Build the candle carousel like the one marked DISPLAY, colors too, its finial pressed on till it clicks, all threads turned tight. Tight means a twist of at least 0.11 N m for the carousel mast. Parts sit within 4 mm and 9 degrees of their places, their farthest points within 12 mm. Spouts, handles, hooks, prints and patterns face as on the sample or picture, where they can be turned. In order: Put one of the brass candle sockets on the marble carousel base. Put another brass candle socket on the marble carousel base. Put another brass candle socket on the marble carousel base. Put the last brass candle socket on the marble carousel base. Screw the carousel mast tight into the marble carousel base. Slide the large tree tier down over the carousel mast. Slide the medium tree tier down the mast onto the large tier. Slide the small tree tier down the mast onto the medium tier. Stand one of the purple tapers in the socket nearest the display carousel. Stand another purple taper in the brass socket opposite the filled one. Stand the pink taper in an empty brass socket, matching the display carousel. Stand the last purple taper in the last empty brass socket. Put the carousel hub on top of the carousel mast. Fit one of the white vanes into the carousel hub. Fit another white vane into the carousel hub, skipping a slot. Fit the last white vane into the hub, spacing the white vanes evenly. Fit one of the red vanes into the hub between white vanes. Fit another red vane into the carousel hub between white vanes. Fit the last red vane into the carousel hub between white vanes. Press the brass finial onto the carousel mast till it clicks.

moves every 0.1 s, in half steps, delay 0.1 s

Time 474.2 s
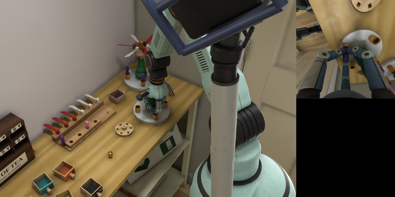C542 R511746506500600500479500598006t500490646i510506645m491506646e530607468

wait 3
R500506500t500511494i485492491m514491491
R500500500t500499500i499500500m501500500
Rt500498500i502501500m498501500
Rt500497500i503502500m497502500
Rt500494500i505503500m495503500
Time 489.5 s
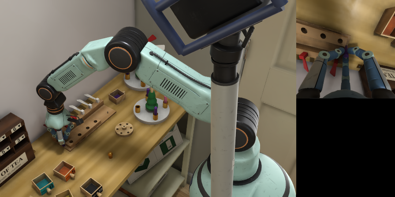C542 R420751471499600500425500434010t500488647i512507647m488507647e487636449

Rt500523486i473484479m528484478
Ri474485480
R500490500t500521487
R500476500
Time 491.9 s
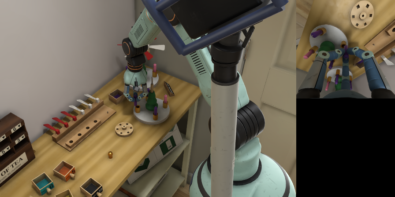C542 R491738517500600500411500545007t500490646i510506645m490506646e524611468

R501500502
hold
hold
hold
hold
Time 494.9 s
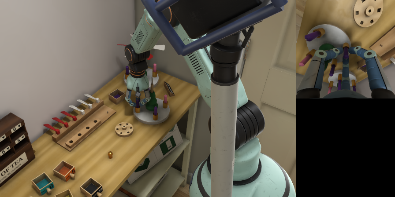C542 R492745518500600500412500547017t500484646i514509646m485509646e522615472

R498444497500494500500t500494501i505502501
R495430487500488500500
R476448458500482500500i502501500m498501500
R458478430499478498500
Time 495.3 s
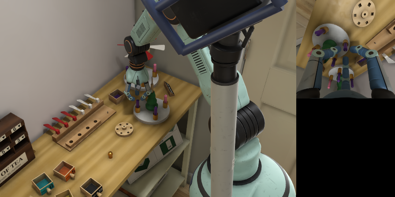C542 R492734516500600501410499543028t500478647i519511647m481511647e525608466

R452514419499476498500
R456542426500476500500
R467566443498478501500
R476578458498480501500
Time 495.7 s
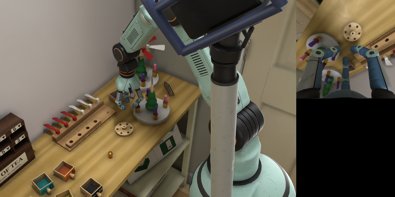C542 R482736500500600501404500527030t500477647i519511646m480512647e521607459

R484568472498484501500
R490544483500490500500
R495520491
R499506498
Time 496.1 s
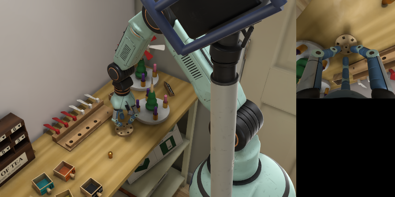C542 R478749494500600500401500515030t500477647i520511646m480512647e513614462

hold
hold
hold
R502508499
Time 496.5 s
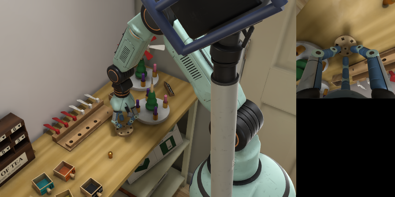C542 R478750493500600500401500515030t500477647i520511646m480512647e513614462

R502516499
R500522500
R500524500t500506500i496498500m505497500
R502520499
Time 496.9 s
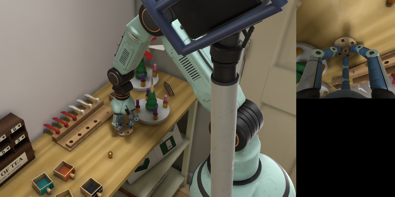C542 R478754493500600500401500515029t500477647i519511646m480512647e512616463

R500512500t500506500i496498500m505497500
R500506500t500506500i496498500m505497500
Rt500506500i496498500m505497500
Rt500501499i496498500m501499499
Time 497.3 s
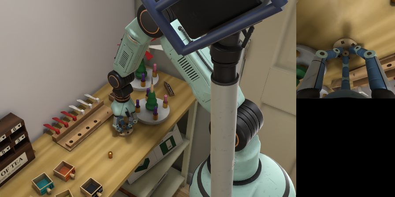C542 R478756493500600500401500515016t500485647i515509647m486508647e510618464

R500502500t500502499i499500500m502498499
Rt500508496i493496496m509494495
Rt500513494i487492492m516491491
R501498502
R501484502
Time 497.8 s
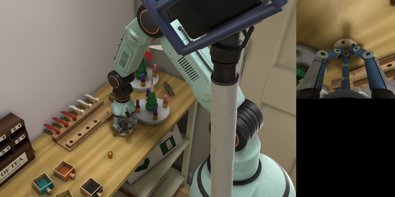C542 R478756493500600500401500515013t500487647i513508646m487508647e510618464

R501466506
R507446521500502500500
R512430537500504500500t500512494i486492492m514491492
R516418548500504500500t500514493i484491490m516490490
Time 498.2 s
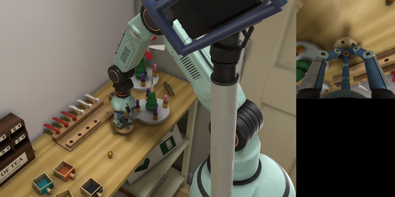C542 R479750495500600500401500515013t500487646i513507646m488508646e514614463

R517412555500504500500t500515492i483490489m518489489
R518410556500506500500i482489488m519488488
R519410558500506500500t500515492m519489488
R519410558500506500500
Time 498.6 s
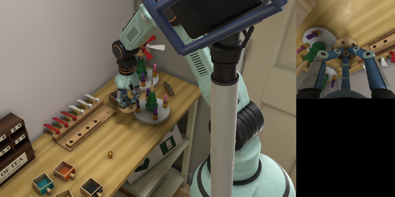C542 R483731507500600500402500519012t500487646i513507646m488507646e523606460

R518412556500506500500
R527414556500506500500
R540422553500506500500
R563446542499508498500
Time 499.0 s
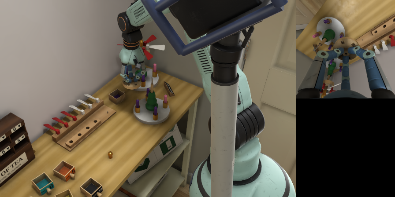C542 R488711519499600500403499523012t500487646i513507646m488507646e530602459

R581468530
R571488515502504499500
R547500506
R522504502
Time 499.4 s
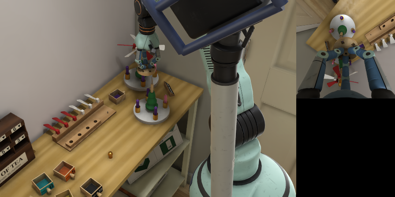C542 R503703526500600500404499528012t500487646i513507646m488507646e537599458

hold
R500500500
hold
hold
hold
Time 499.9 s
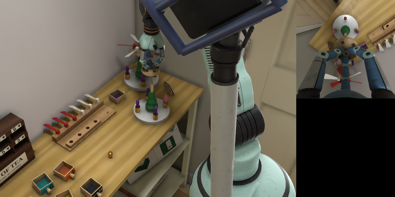C542 R506703526500600501404500528012t500487646i513507646m488507646e538598458

hold
R503506489500504500500
R507512480499506498500
R509514476499506498500
R509514479501506497500
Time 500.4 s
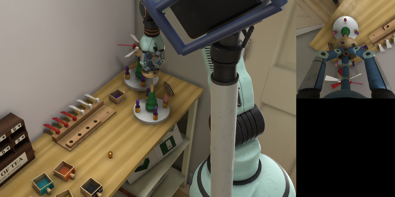C542 R506705524501600500405500530012t500487646i513507646m488507646e539598457

R504518486i481489488m519490489
R500522496500502500500
R500530500
R500536500
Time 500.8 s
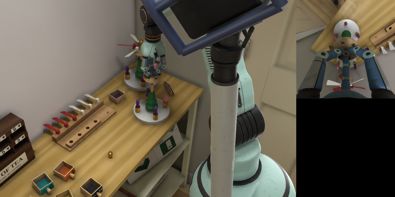C542 R507709521501600501406501533012t500487646i513507646m488507646e538597456

R500530500
R502522499
R500516500
R500512500
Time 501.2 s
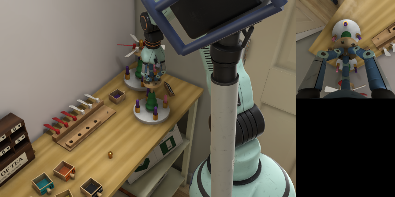C542 R507715521501600501406501533012t500487646i513507646m488507646e537599459

hold
hold
R500504500
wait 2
R500502500t500508496i490494494m510495495
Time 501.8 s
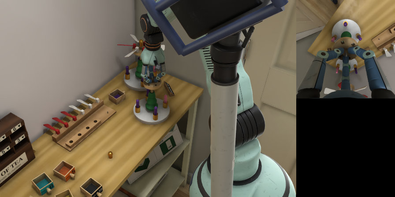C542 R507717521501600501406501533012t500487646i513507646m488507646e536600460

R500500500t500499500i499500500m501500500
Rt500498500i502501500m498501500
Rt500496500i503502500m496502500
Rt500493500i506503500m494503500
Rt500493500i506503500m494503500
Rt500496500i504502500m494503500
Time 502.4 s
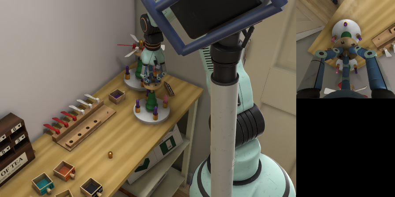C542 R507717521501600501406501533021t500482647i517509646m485509646e536600460

Rm495502500
Rm499500500
hold
Rm502499500
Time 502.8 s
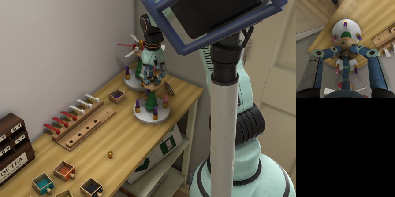C542 R507717521501600501406501533030t500478647i520511646m479512646e536600460

Rt500501500i499500500m501500500
Rt500499500m501499500
Rt500499500
hold
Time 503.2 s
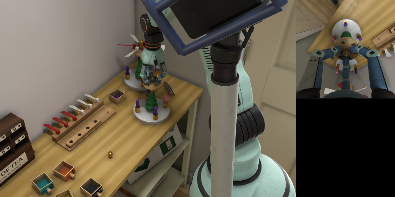C542 R507717521501600501406501533029t500478647i520511646m481511646e536600460

R499494498
R498478497t500501500m501500501
R481472488i499500500m501500500
R454480471499500498500t500506498i493496498m507496497
R425496462t500502500i499499500m503498499
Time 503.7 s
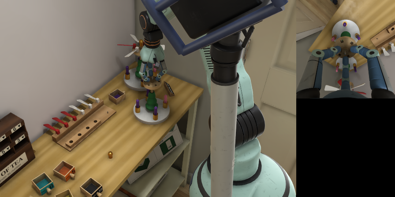C542 R506713520501600501406501533028t500478647i519511646m481511647e537599457

R409512465496498498500t500507498i493496497m509495497
R405530483496498498500t500501500i499499500m501500500
R409548510496500498500t500498501i501501502m497502502
R413558529497500499500i503502502
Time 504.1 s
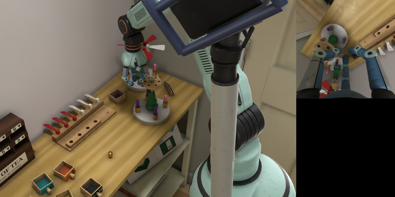C542 R487715513504600499405504532014t500484645i514508644m488507644e529602458

R414562535497498499500t500498501
R417562536
R418562537499500498500
R418562537
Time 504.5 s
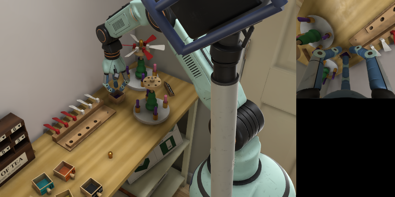C542 R468728520506600497405506532022t500481647i517510646m484510647e514618469

R420562536498500501500
R430554531498498501500
R451538523
R469522515500500500500
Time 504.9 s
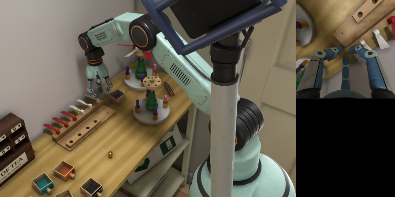C542 R451741527507600495405508531023t500481647i517510646m484510647e503639476

R488508507
hold
R500500500
hold
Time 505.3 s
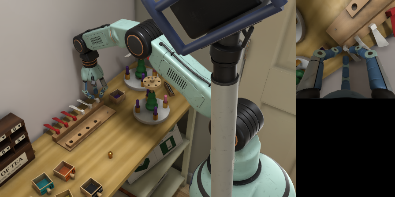C542 R447744529507600495405509531023t500481647i517510646m484510647e500645478

hold
hold
R501508502
R503518501500498500500
R503522501
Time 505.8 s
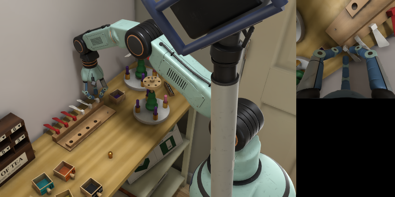C542 R448745529507600495405509531023t500481647i517510646m484510647e500645478

R501522502t500505500i496498500m505497500
R501520502
R500514500t500505500i496498500m505497500
R500508500t500505500i496497500m505497500
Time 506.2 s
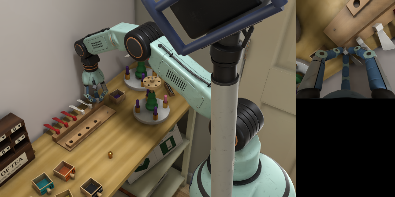C542 R448750529507600495405509530015t500485647i514508646m487508647e500648479

Rt500501500i496497500m501499500
Rt500501499i499500500m502499499
Rt500505497i496498497m506496496
Rt500506497i495497496m507496496
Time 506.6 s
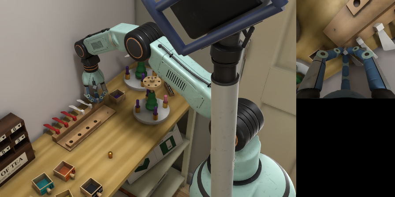C542 R448750529507600495405508530012t500485647i512507647m488507647e500648479

Ri495497497
hold
Rt500505498
R500500500
R500490500
R500478500
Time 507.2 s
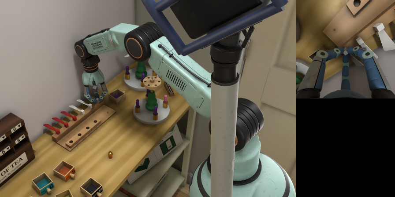C542 R448750529507600495405508530011t500486646i512507646m489507647e500648479

R500472500
R500472500i496498498m505496497
R500482500t500504499m504496498
R500494500
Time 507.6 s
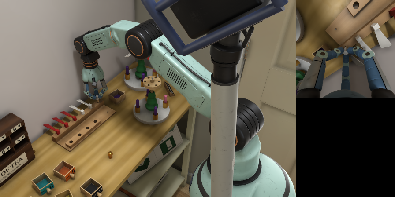C542 R448745529507600495405508530011t500486646i512507646m489507647e500645478

hold
hold
hold
R505488497500494500500t500508496i491495495m511493494
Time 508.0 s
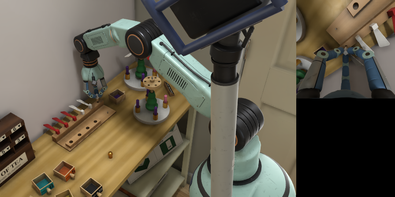C542 R448744529507600495405509530011t500486647i512507646m488507647e500645478

R516474496500486500500t500514492i483491490m518489488
R538458490499464503500t500519489i478488485m524486483
R560446484500444504500m523485483
R574436481501434506500t500519489i477487484m525484482
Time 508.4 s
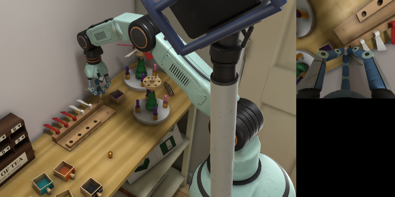C542 R454737528507600496401507511009t500488646i511506645m489507646e503638476

R576432480501430506500t500521487i475486481m527483478
R574434481501430506500t500524485i472485478m530482475
R575434483503430505500t500525484i471484477m531481474
R576434480505428504500
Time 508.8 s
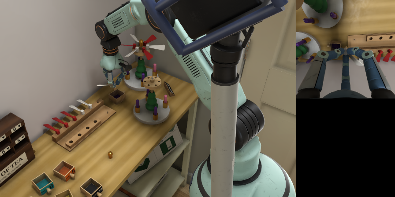C542 R470723524502600501409502460008t500488646i510506645m489507646e516617469

R576436480505428504500
R574448481506426506500
R572462482506426506500
R579478481505434504500
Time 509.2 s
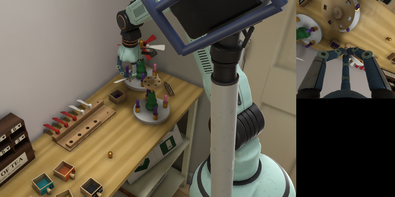C542 R487710520496600506443502418008t500488646i510506645m489507646e530601458

R584488478506442503500
R566498483506458503500
R542504490504472502500
R520504495500484500500t500522487i474487481m528481477
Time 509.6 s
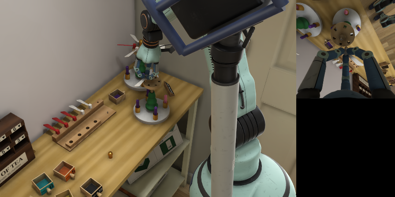C542 R502708516490599508477506403008t500488646i510506645m489507646e540594450

Rt500517490i479490486m523484483
hold
Ri479490487
hold
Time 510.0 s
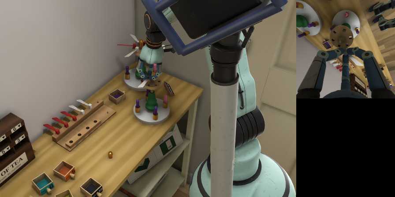C542 R504709515490599507482505402008t500488646i510506645m489506647e541594449

hold
hold
R500508500498500497500
R502514499498498492500
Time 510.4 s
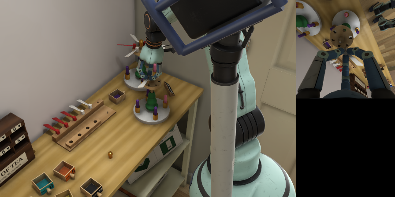C542 R504709515490599507482505402008t500488646i510506646m489506647e541594449

R500518500
R500520500499500498500
R500518500
R500518500
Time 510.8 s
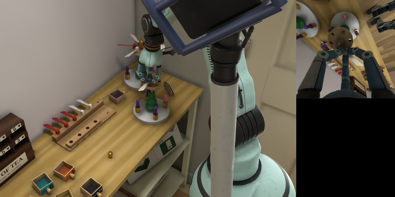C542 R504713515493600506483505402008t500488646i510506646m489506647e539595452

R500520500t499519490i478489485m525484481
R500524500t499521488i475487482m528482478
R501526502t499523486i473486479m530481475
R503526501t500524484i472483477m532482474
